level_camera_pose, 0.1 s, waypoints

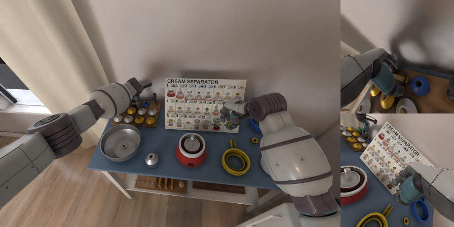R 237 624 460, 0 100 0, -24 0 97, 26, tips 21 35 153, 34 82 154, 9 81 154. L -284 781 775, -1 100 2, 62 2 -79, 65, tips 21 -15 153, 34 -100 155, 9 -100 155. Base. Camera 810, -4 76 65, 100 6 0
R559656365500600500476500597026t500500500i500500500m500500500 L429695444499600502562502421065t500500500i500500500m500500500 B500500500

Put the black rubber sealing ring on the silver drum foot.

R559656365500600500475500597027t500500499i500501500m500501500 L429693444499600502561502421064t500499500i500501500m500499500
